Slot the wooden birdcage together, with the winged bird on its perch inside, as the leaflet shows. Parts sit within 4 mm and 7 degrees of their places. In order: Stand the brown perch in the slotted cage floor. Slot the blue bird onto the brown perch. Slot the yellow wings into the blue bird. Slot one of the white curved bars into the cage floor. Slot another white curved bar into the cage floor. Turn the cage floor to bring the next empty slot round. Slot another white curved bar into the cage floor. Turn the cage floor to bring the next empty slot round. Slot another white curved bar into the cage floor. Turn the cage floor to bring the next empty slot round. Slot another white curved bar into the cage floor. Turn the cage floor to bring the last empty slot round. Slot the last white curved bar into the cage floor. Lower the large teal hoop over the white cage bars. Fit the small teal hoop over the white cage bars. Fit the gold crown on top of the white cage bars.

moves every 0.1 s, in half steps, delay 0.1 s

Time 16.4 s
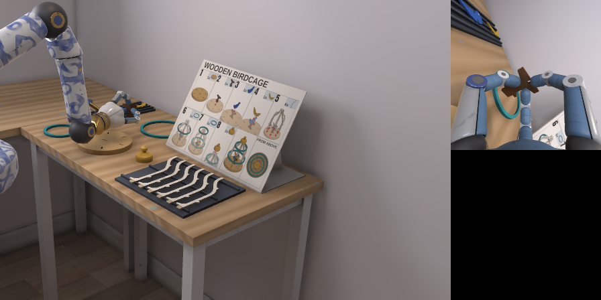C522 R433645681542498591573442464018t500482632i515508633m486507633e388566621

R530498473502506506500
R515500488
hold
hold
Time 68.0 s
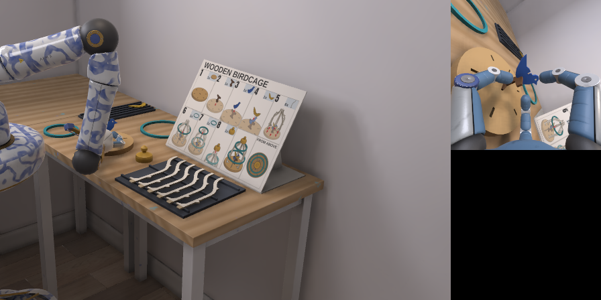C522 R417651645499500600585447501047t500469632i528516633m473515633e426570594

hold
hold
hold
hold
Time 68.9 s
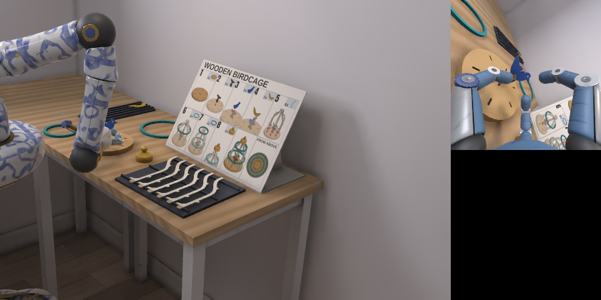C522 R417646641499500600585447501047t500469633i527516633m473515633e425565591

R500450500e498450501
R500460500e504462499
R500478500e506480500
hold
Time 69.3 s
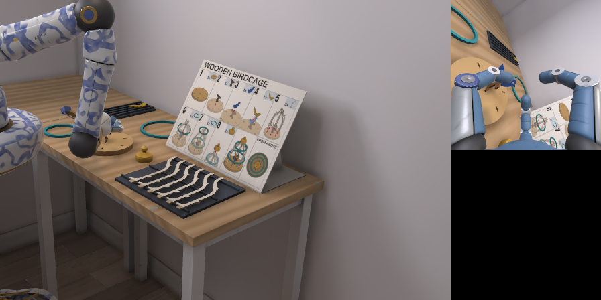C522 R417636641499500600585447501047t500469633i527516633m473515633e425555591

hold
hold
hold
hold
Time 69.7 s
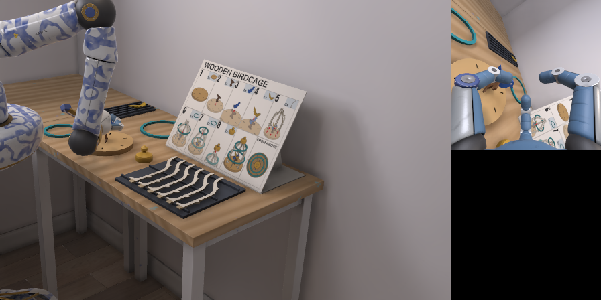C522 R417635641499500600585447501047t500469633i528516633m473515633e425555591

Rt500517502i492496504m508496504
Rt500512506
Rt500513505i492495503m508496503
Rt500516501i492495503m508495503
Rt500518497i492495502m508495502
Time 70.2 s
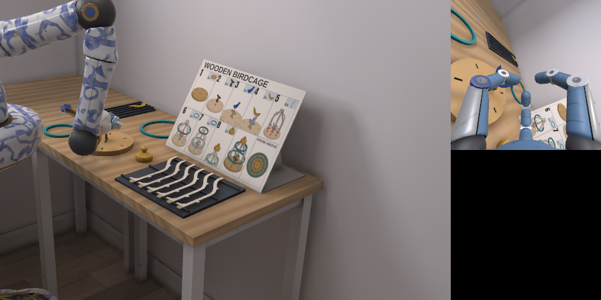C522 R417635641499500600585447501028t500482638i521512637m480512637e425554591

Rt500518496i492495502m508495502
Rt500510498i492495502m508495502
Ri491495501m509495501
Rt500501502i491495501m509495501
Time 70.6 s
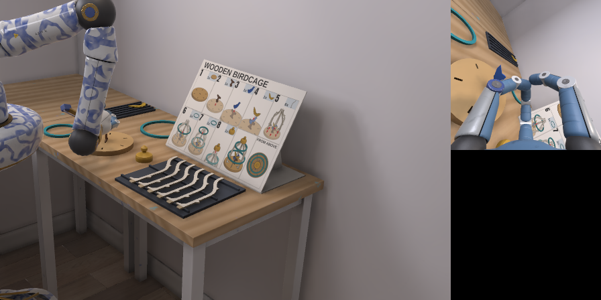C522 R417635641499500600585447501004t500502635i512507640m488507640e425554591

Ri491495500m509495500
Rt500501501i491496500m509496500
Rt500500502
R501496502t500498503
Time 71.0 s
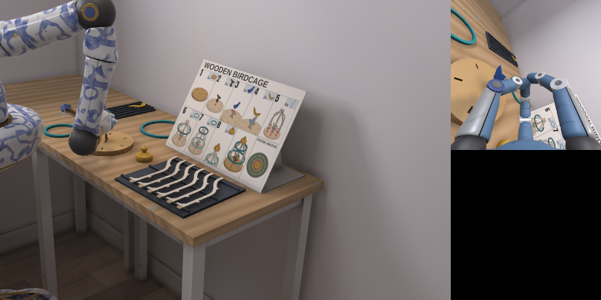C522 R417635641499500600585447501000t500500640i510504645m490504645e425554591

R508488503500500496500t500498503
R518476508498498490500
R529468514481492479500i492498496m508498496
R536466522461490470500
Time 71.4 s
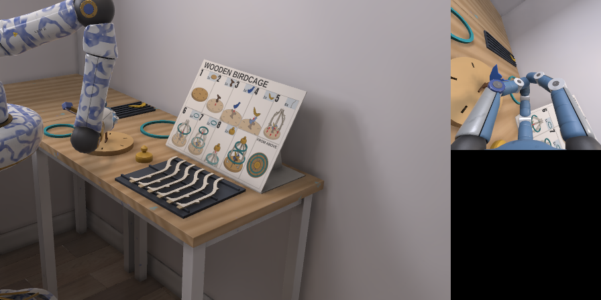C522 R419632642498501600583444502000t500499642i510503647m490504647e424551592

R535470525444494470500
R529474525436502473500
R523478527435514476500
R521480533438524477500
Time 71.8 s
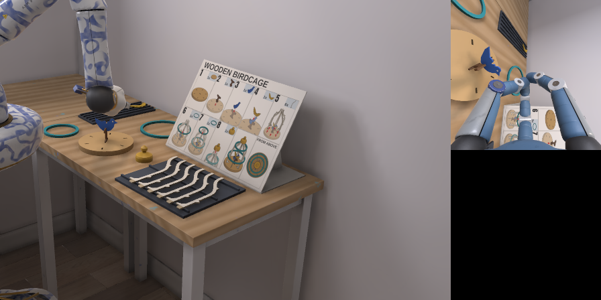C522 R426627646497537593570434528000t500499642i510503647m490504647e406527602

R515486539441532480500
R505492547443538481500
R488502547442540484500
R472510539443542490500
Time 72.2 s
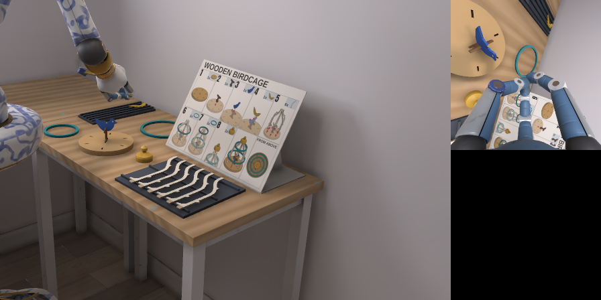C522 R430625654523571567568439541000t500499642i510503647m490504647e377509607

R464514523445542497500
R459516510450540504500
R468514500466540517500e493504526
R477512496479542529500e523506510
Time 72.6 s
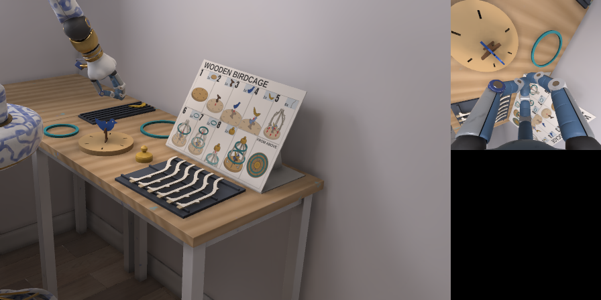C522 R424628658539588526579453540000t500499642i510503647m490504647e363506612

R480514493487542539500
R477518490489546545500
R477522490493542543500
R479528489493532537500
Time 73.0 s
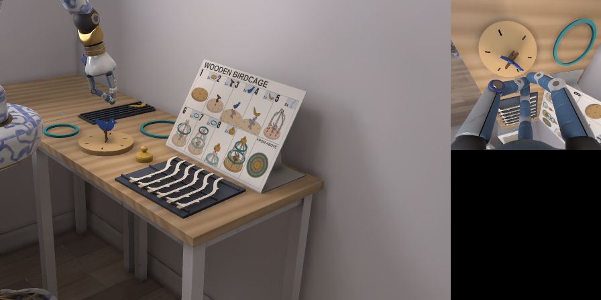C522 R419631656520598506596480516000t500499642i510503647m490504647e370508614

R485526489495518526500
R492520495497506514500
R499510496
hold
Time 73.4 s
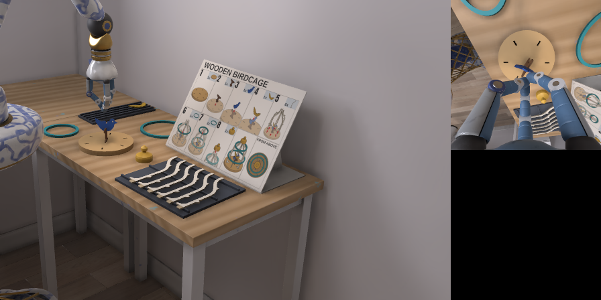C522 R415636654501600500600499501000t500499642i510503647m490504647e377512616

hold
R500500500
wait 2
Rt500491504i495500499m505499499
hold
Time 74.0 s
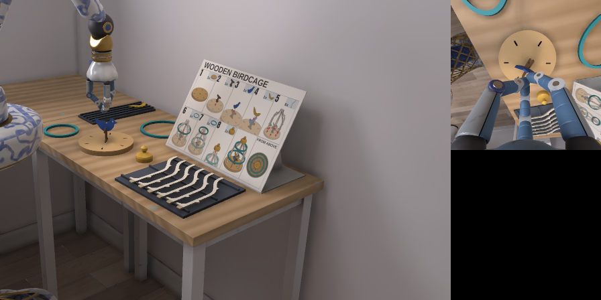C522 R415637654500600500600500502000t500499643i510503647m490504647e378512617

hold
hold
hold
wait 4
R503512501500502500500
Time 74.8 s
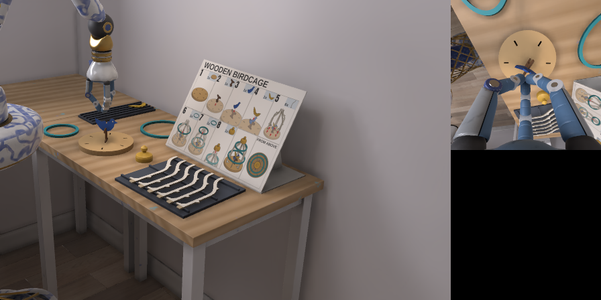C522 R415637654500600500600500502001t500490646i507504647m493503646e378512617

R504524500
R504530500
R502528499
R500522500
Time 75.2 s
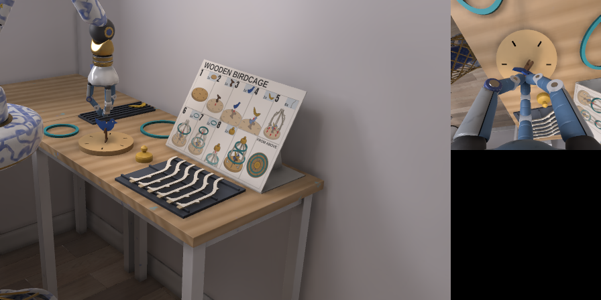C522 R416641654500600500600500501001t500490646i507504647m493503646e380514619

R500516500
R500512500
R500508500
R499504498
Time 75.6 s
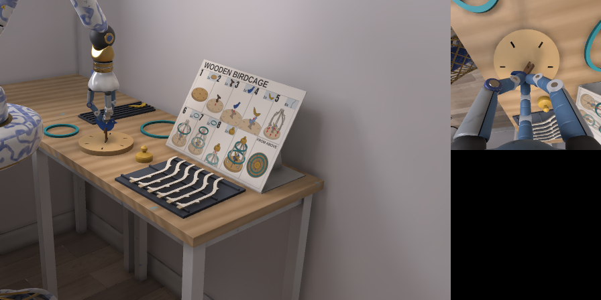C522 R416645654500600500600500501001t500490646i507504647m493503646e382516621

R499504498t500500501
R499504496t500501501
R499504496
R499508496
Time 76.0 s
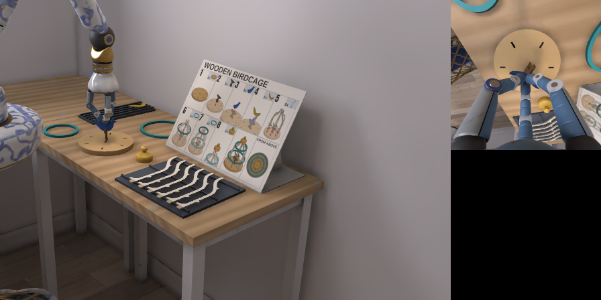C522 R415646654500600500600500501001t500490647i507504647m493503646e383516621

R501510497
R502512499t500499500i498499499
R503516501i497498498
R503516501t500498499i496498497m503500498
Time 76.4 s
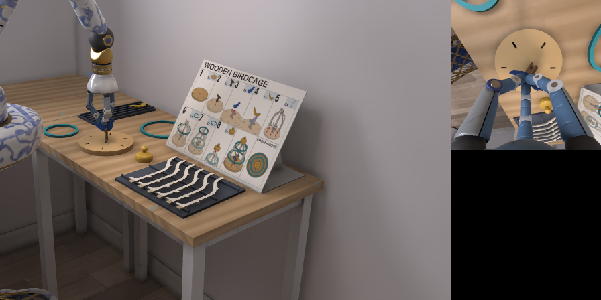C522 R415646653500600500600500501000t500491647i507504646m493503646e383516621

R504518500i495498496m504500497
R504522500m506501497
R504522500t500500502i494500498m507502498
hold
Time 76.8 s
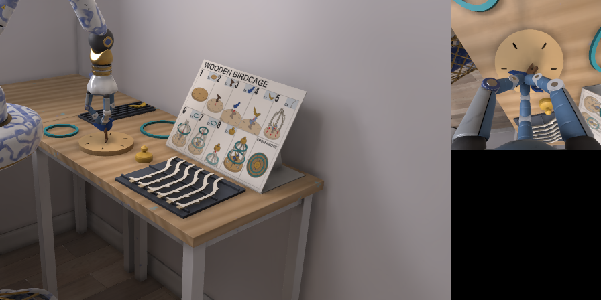C522 R414647653500600500600500501000t500489645i506502644m493502645e383516622

hold
hold
R507516502
R506510500
R506504500
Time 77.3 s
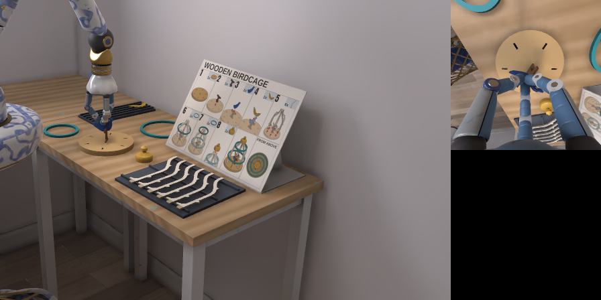C522 R414647653499600500600501501000t500490646i506502645m493503645e383516621

R506498500
R504492500
R503488501t500501500i500501500m501500500
R500490500t500501500
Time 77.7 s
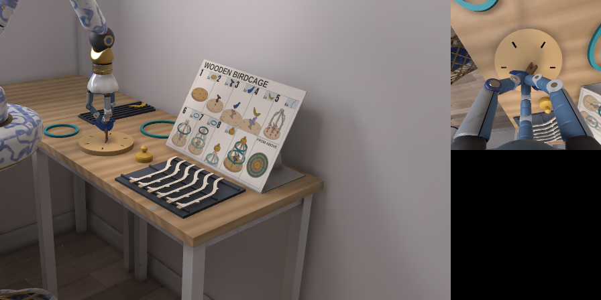C522 R415646653500600500600500501000t500490647i505503645m495504645e383516621

Ri500499500
Ri499499500
hold
R500498500t500497497i505504494m494503494
R500486500t500490489i513508486m486508486
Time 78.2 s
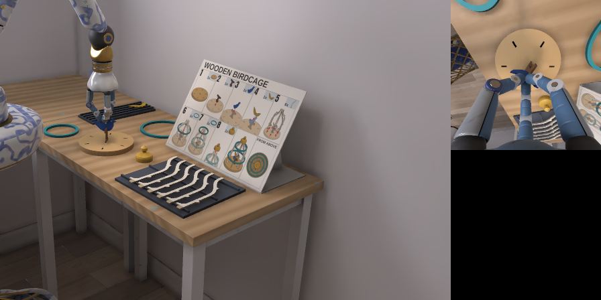C522 R415645653500600500600500501001t500490647i507503646m494504646e382515620

R500472500t500487487
R500462500t500490490m490506493
R500462500
R500476500t500499498
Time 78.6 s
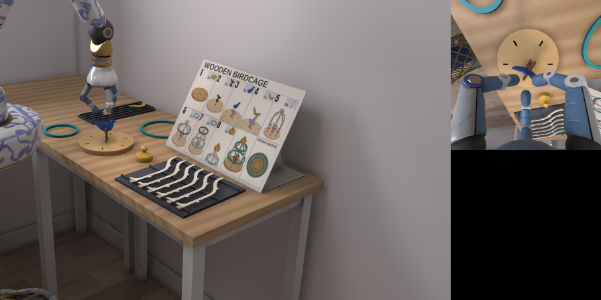C522 R415640653500600500600500501026t500478634i518510633m482511633e379513618

hold
hold
hold
hold
R499496509500498500500
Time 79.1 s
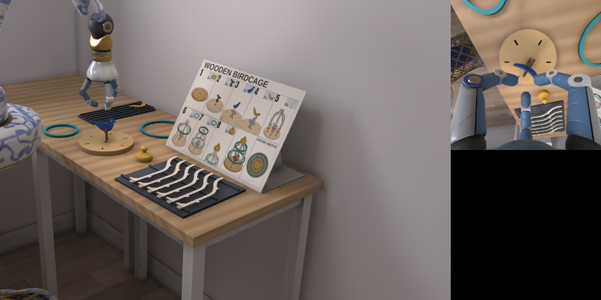C522 R415637653500600500600500501030t500477632i520511632m480512632e377512616

R498494522502492499500
R493500548502474499500
R491504570502456499500
R488508580500440500500
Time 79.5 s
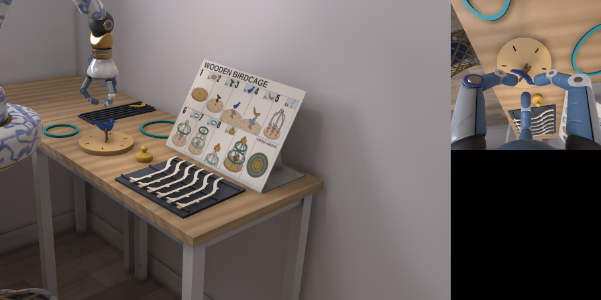C522 R414636661500600501599499514030t500477632i520511632m480512632e378512618

R489510577498430501500
R488512575498428501500
R488514575498428501500
R489514577498430501500
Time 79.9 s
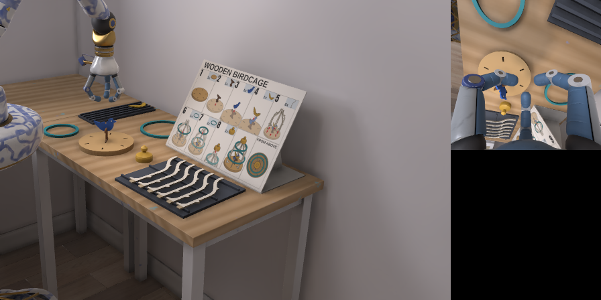C522 R412639677500600499580501560030t500477632i520511632m480512632e382518626

R488514580498430501500
R487514584501432502500
R487516584504440500500e525546537
R489514573506460500500
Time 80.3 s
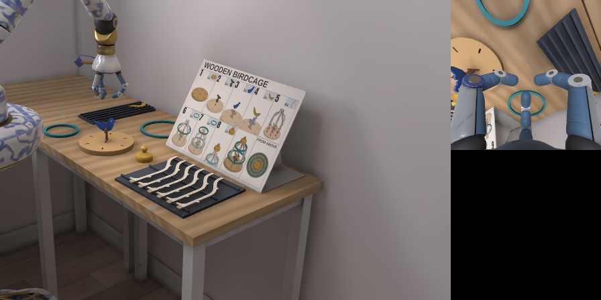C522 R409642695499600498541503591030t500477632i520511632m480512632e387527635

R492512552506480500500
R496506527
hold
hold
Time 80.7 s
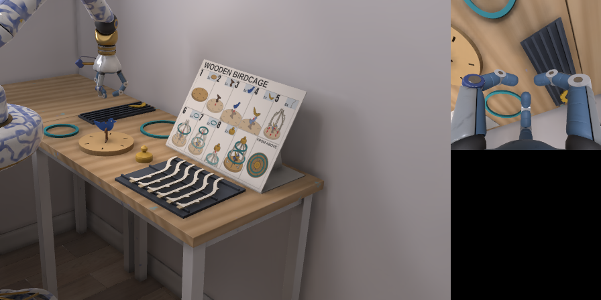C522 R408644704500600500527500596030t500477632i520511632m480512632e390533641

R499498498500500500500
hold
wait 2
B506501500
B515503500
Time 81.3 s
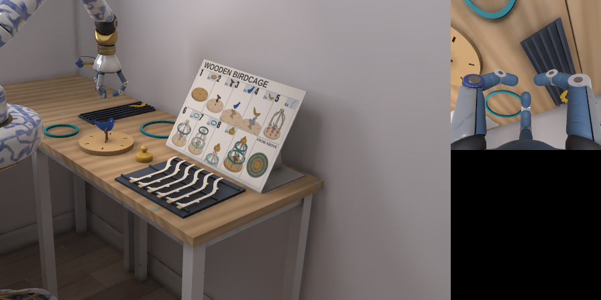C522 R408644704500600500527500596030t500477632i520511632m480512632e390533641

B525505500
B531506500
B531506500
B526505500
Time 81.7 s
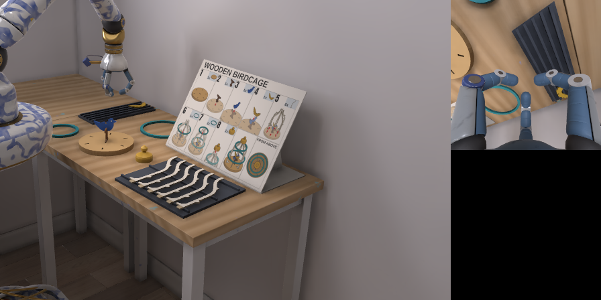C522 R414644711500600500527500596030t500477632i520511632m480512632e396533648

B518504500
R499498498
hold
hold
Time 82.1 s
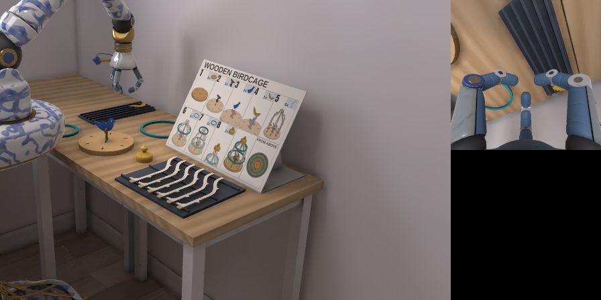C522 R419644718499600500527500596030t500477632i520511632m480512632e401533654

hold
hold
hold
R501500502
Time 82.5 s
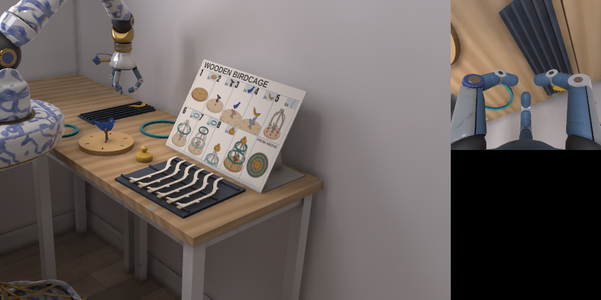C522 R419644717500600500527500596030t500477632i520511632m480512632e401533654

R508504516
R516508535
R528516562
R539524584
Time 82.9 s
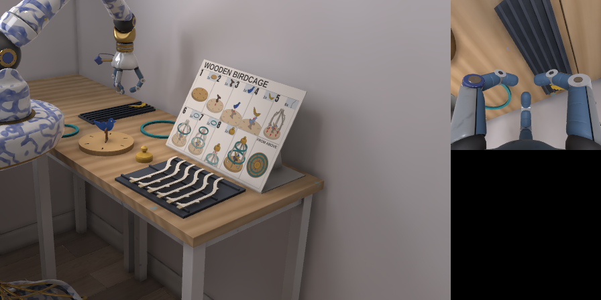C522 R421645721500600500527500596030t500477632i520511632m480512632e402536656

R541532589
R537536580
R526538556
R517536534
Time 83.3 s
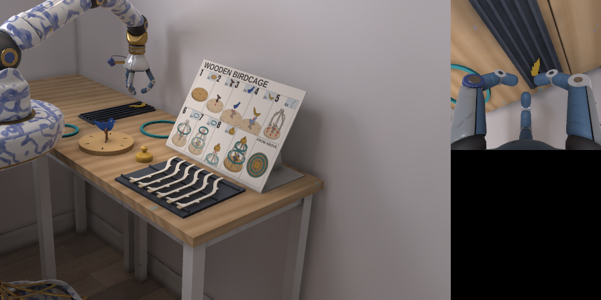C522 R429651738499600499527501596030t500477632i520511632m480512632e404555668

R510524515
R505514507
hold
hold
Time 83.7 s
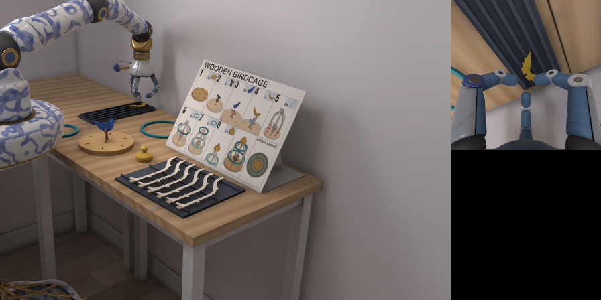C522 R431657743500600500527500596030t500477632i520511632m480512632e404564672

hold
hold
hold
R498512501
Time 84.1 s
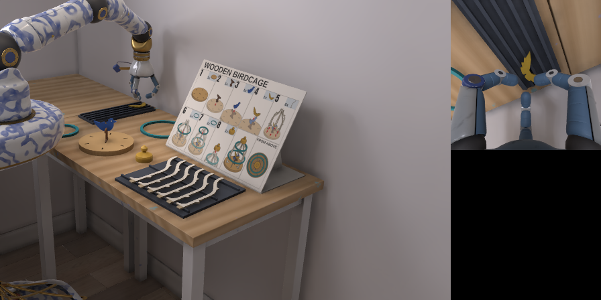C522 R431657743500600500527500596030t500477632i520511632m480512632e404564672

R498524501
R498530501
R499530498
R499524498
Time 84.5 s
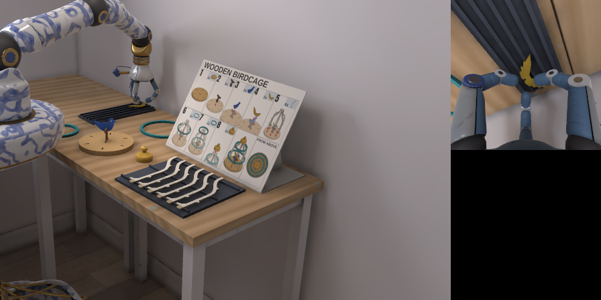C522 R431662743500600500527500596030t500477632i520511632m480512632e404566673

R500516500
R500508500
hold
hold
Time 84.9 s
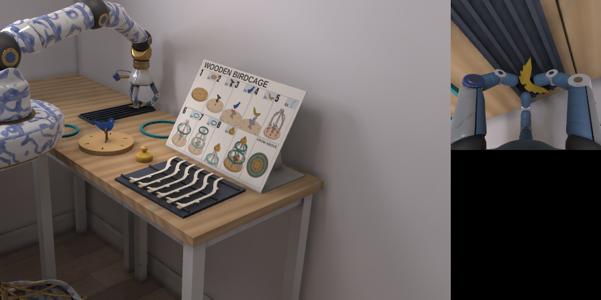C522 R431665743500600500527500596030t500477632i520511632m480512632e404569673

hold
Rt500505500i496498500m504498500
hold
Rt500505500i496498500m504498500
Rt500503500i496498500m504497500
Rt500503500i496498500m504497500
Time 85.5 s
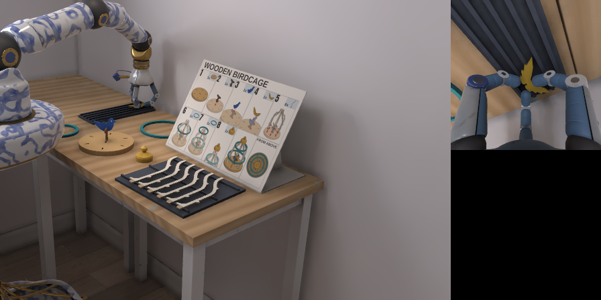C522 R431665743500600500527500596022t500482632i517510632m483510633e404568673

Rt500503500i496498500m504497500
Rt500499500i501500500m505498500
Rt500501499i497498498m503499498
Rt500503497i495497496m504498496
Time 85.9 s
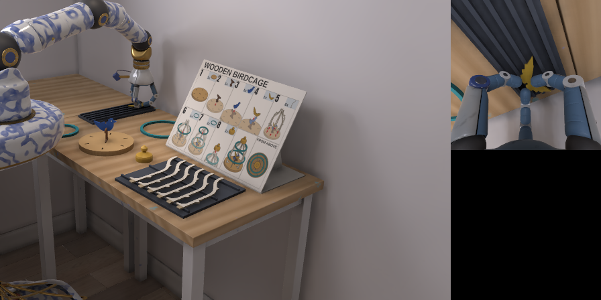C522 R431664743500600500527500596016t500484633i515509634m486507633e404568673

Rt500503498
Rm504499497
hold
Rt500502499m503501499
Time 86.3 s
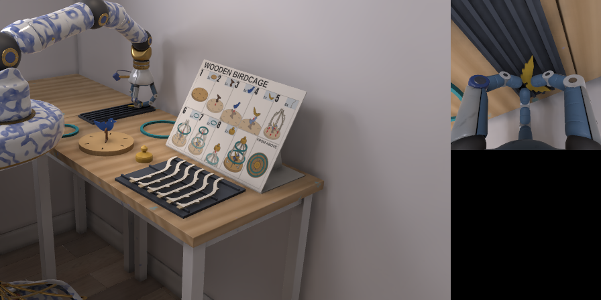C522 R431664743500600500527500596016t500484632i515509633m487506632e404568673

hold
hold
R500494500
R500488500t500501499i496497497m502502499
R500482500
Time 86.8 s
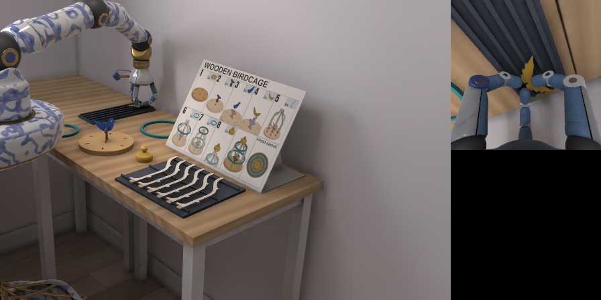C522 R431664743500600500527500596016t500485632i516509633m487506632e404568673

R500478500i495497497m502502500
R500474500
R499472498
R499482498
